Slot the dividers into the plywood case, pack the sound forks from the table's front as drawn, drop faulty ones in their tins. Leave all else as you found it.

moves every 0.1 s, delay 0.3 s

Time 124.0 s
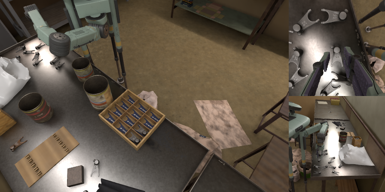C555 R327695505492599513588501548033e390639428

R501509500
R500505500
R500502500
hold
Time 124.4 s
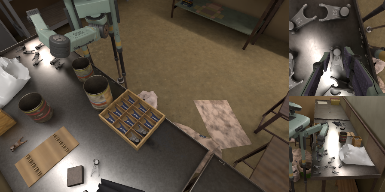C555 R327701505493599513587500549033e389642427

R500500500500500500476
hold
hold
hold
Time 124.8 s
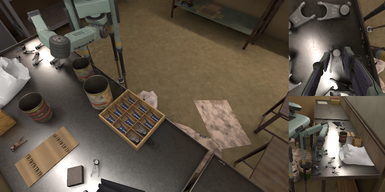C555 R327703505492599513587500549033e389642427

hold
hold
hold
hold
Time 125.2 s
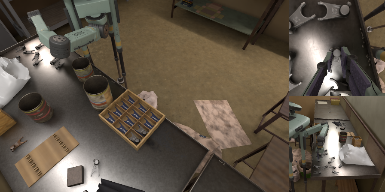C555 R327703505492599513587500549019e389642427

hold
hold
R500493500
R500485500
R500477500
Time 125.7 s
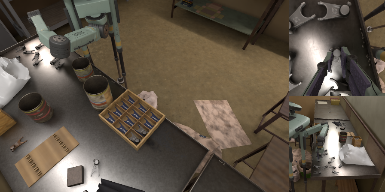C555 R327703505493599513587500549019e389642427

R501473499500499499500
R506472495500494499500
R512474489500489498500e513498496
R524476480500484497500e523507490
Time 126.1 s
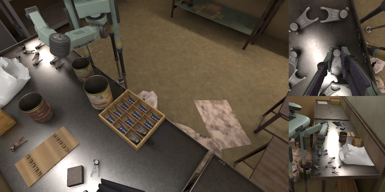C555 R327695505492599513587500549019e390640427

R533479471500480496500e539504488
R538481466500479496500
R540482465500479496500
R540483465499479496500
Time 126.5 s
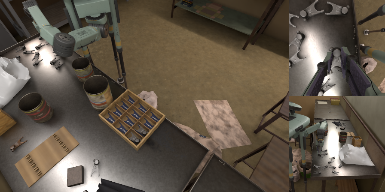C555 R335684498493599511576498564019e396638426

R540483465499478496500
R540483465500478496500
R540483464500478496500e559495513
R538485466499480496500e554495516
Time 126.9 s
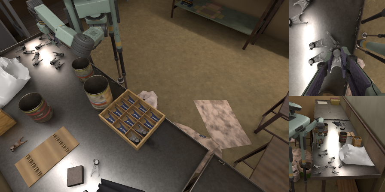C555 R352676483494599509552495585019e421637422

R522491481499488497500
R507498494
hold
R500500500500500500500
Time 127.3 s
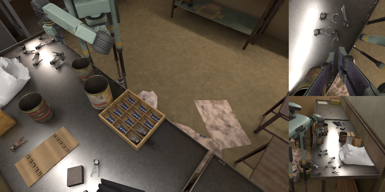C555 R368669469496600507524494597007e446636427

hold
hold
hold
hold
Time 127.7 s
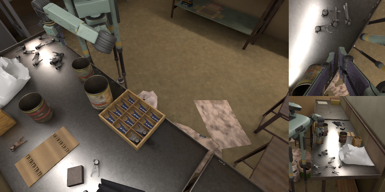C555 R368669468496600507523494597007e448636428

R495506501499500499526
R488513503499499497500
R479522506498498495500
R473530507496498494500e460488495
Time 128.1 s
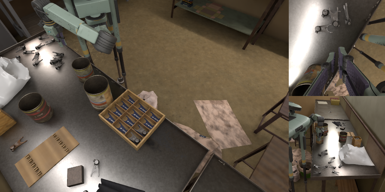C555 R368669468496600507523494597007e449636428

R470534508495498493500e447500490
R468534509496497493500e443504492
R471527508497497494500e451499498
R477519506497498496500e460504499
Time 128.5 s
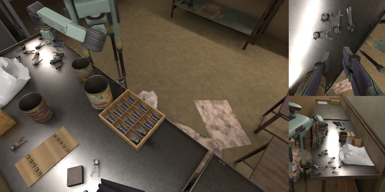C555 R357682471507600502519497598033e430632425

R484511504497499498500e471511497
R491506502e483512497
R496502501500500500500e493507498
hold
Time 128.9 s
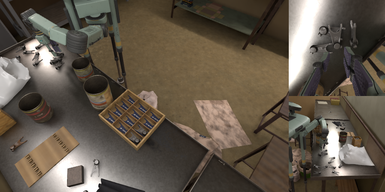C555 R347691474514599498516499599033e415633424

hold
hold
R501505501497499504500
R502511501493498509500
R503516501491497513500
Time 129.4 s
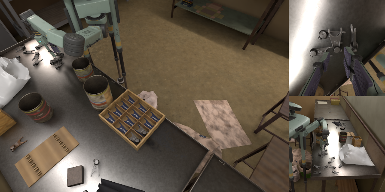C555 R345692475514599498516500599033e410636424

R503518501490497514500e511505497
R502516501494498509500e503515494
R501513500e499518493
R500510500e497512496
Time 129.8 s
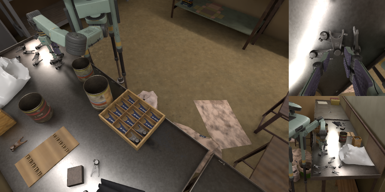C555 R346696475503599490513510599033e414635424

R500506500500500500500
R500502500
hold
R500500500500500500476
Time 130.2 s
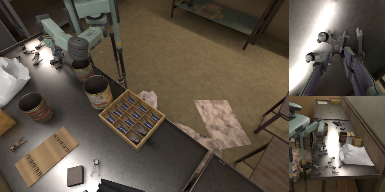C555 R347702475495599484510516598033e414641421

hold
hold
hold
hold
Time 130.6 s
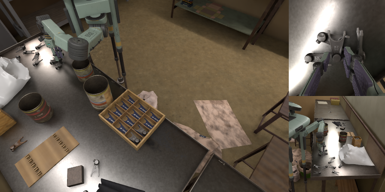C555 R347702475495599484510516598030e414641421

hold
hold
hold
R500493500
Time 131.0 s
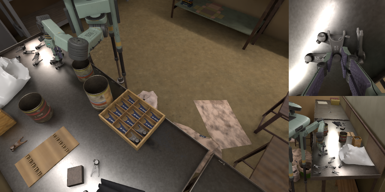C555 R347702475495599484510516598020e414641421

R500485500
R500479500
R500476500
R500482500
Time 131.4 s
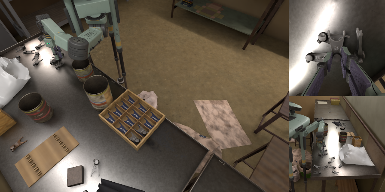C555 R347699475495599484510516598020e415640422

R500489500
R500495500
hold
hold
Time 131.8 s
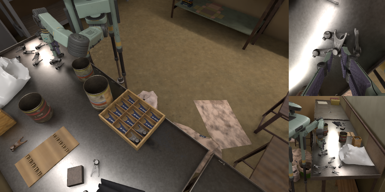C555 R347692475495599484510516598018e415637423

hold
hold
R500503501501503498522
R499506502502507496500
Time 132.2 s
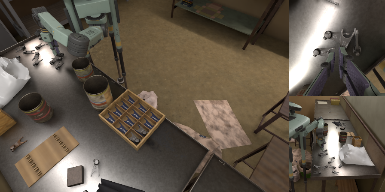C555 R347691475495599484510516598009e416636423

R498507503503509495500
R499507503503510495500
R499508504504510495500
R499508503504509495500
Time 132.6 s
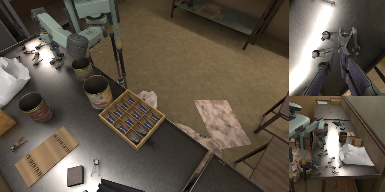C555 R346693476498599486517514598020e414638423

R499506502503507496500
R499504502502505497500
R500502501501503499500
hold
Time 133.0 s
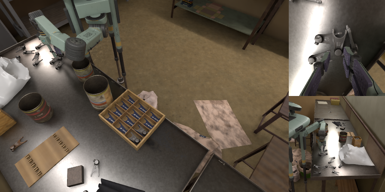C555 R346696477504600492531507595031e411642422

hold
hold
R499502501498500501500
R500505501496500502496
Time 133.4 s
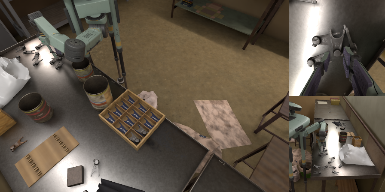C555 R346697477505600493535505593031e409643421

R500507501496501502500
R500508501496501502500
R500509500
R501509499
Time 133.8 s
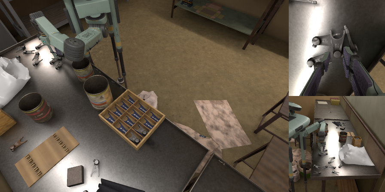C555 R346698478503599489535509593028e409642422

R501506499500500500500
R500504500
hold
R500501500
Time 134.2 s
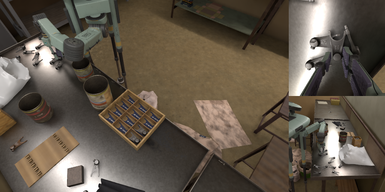C555 R346702478502599486536512593027e408642422

R500500500500500500495
hold
hold
hold
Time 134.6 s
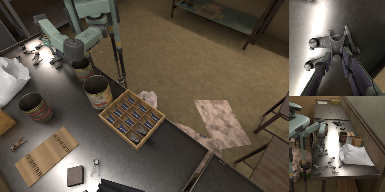C555 R346703478502599486536512593026e408643422

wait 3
R500501499
R500502499
R500502500
R500503500
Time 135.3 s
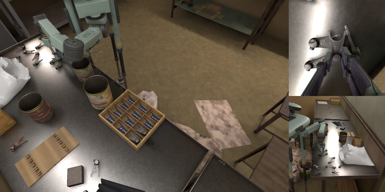C555 R346703478502599486536512593022e408643422

hold
hold
R500501500
R500500500500500500490
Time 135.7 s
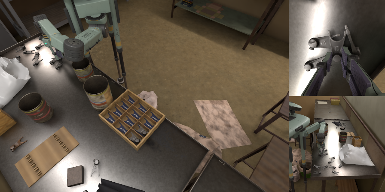C555 R346703478502599486536512593022e408643421

R500500500500500500490
R500500500500500500490
hold
hold
hold
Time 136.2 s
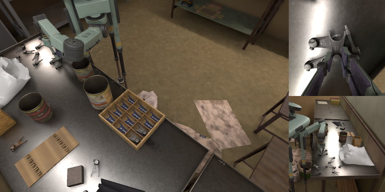C555 R346703478502599486536512593020e408643421

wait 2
R500497500
R500493500
R500488500
R500485500
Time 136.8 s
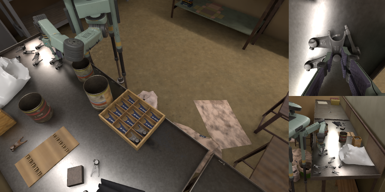C555 R346703478502599486536512593020e408643421

R500482500
R500481500e500495502
R500485500
R500491500
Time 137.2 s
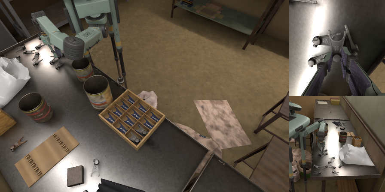C555 R346697478502599487536512593020e409641422

hold
hold
hold
hold
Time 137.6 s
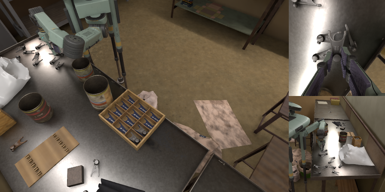C555 R346692478502599486536512593020e409639423

R502492496
R505486489500501500500
R512486475
R519489461500502499500e544503497
R522494453500502499500e553500501
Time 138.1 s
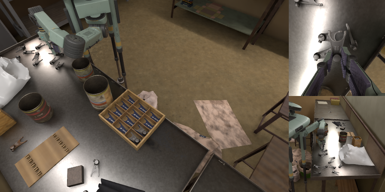C555 R347690476502599486536512593020e410639423

R524498451500502499500e552505503
R524500452500502499500e550501508
R524500450500502499500e546502510
R524499450499502499500e541500512
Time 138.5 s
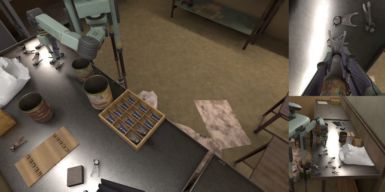C555 R355686459503599487538511592020e427640422

R524500450499502499500e537497514
R523500450500502499500e531501512
R523500450500502499500e525506509
R524500449500502499500e523497513
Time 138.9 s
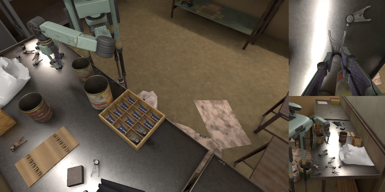C555 R365686437503599487541510590020e448641426

R524500451499502499500e518494512
R524499450499502499500
R524499450500502499500
R523500451500502499500
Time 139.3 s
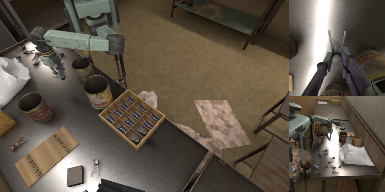C555 R375686415504599488544508589020e460642431

R523500450499502499500
R523500449499503499500
R523500450
R523499450499502499500
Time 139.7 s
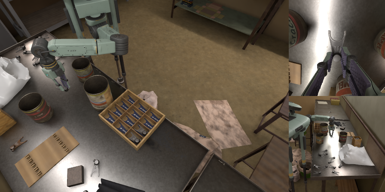C555 R386686394505599489547507588020e465643433

R523499451499502499500
R525500451500502499500
R529500453500503499500
R533500457499503499500
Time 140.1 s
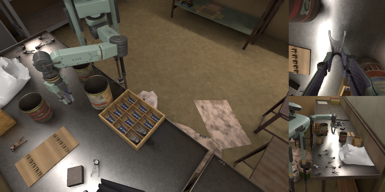C555 R396686372506599489550507586020e464645431

R537500461499502499500
R541500466499502499500
R545500471500503498500
R548500479500503498500
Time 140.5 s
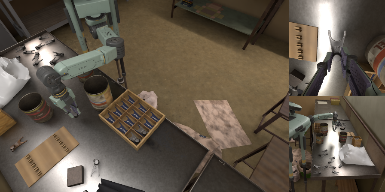C555 R410686352507599489553505584020e460646429

R551499484500503499500
R553499491500502499500
R555500496500502499500
R553500501500502499500
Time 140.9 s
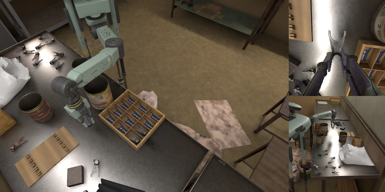C555 R433686340508599490557504582020e460647429

R554500505500502499500
R554500508500502499500
R555500508500502499500
R554500508500502499500
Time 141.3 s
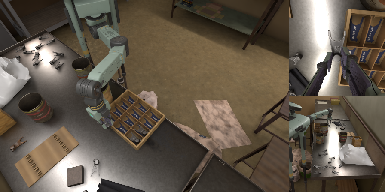C555 R454686340509599490559503580020e465647431

R554500508501502498500
R554500508501502498500
R552501508500502499500
R544504507500502499500
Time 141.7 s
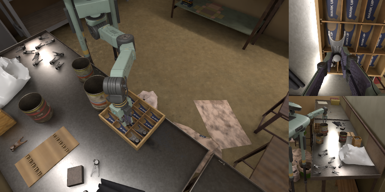C555 R478686343509599490562502578020e473647437

R536506505
R523505503
R511503501
R504501501
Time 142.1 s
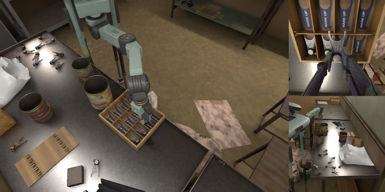C555 R499687346510599490564501576020e475648438

hold
hold
hold
R499505499
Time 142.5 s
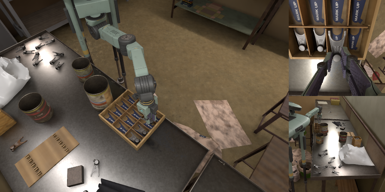C555 R504689347511599490564500576020e475649438

R499510498
R500514498
R501515499
R500516500
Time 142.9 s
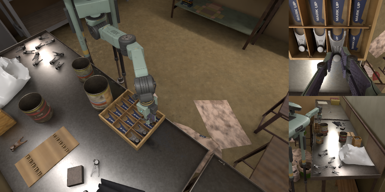C555 R504690347511599490564500576020e476649438

R500515501500501500505
R500513500
R500510500500500500500
R500507500
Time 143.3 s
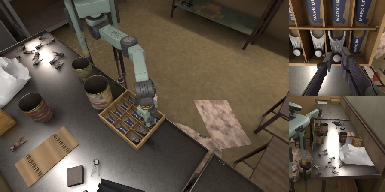C555 R504697346511599490565500576020e477652439

R500504500
hold
hold
hold
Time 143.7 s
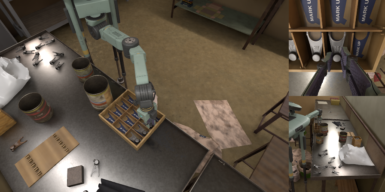C555 R504701346511599490565500576020e479655440

R500500500500500500510
hold
hold
hold
hold
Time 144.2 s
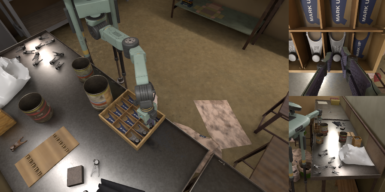C555 R504701346511599490565500576021e479655440

R500500500500500500492
R500497500
R500492500
R500485500
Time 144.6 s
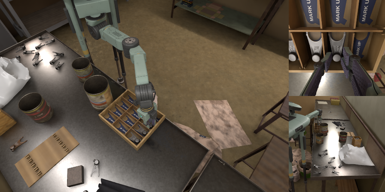C555 R504701346511599490565500576027e479655440

R500479500
R496475499500501500500
R488475496501503500500
R475478491501505500500
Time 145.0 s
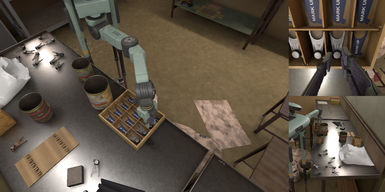C555 R504697346511599490565501576022e478653439

R459486486500506500500
R450494483500507500511
R449498482501507500500
R448500481501507500500
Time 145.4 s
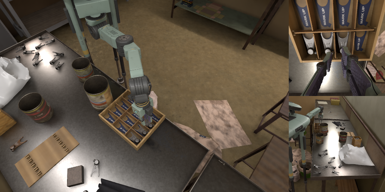C555 R496687344510599490569500572022e472648436

R447500481500507500500
R447500483500507500500
R446500486500507500500
R446500492500508501500
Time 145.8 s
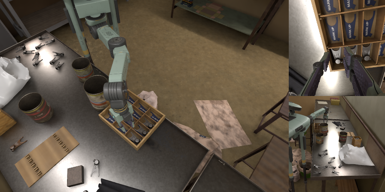C555 R473686336509599490576499565033e463647430

R446500498500508501500
R444500505500508500500e498504497
R446500512501508500500e503504501
R449500519501508501500
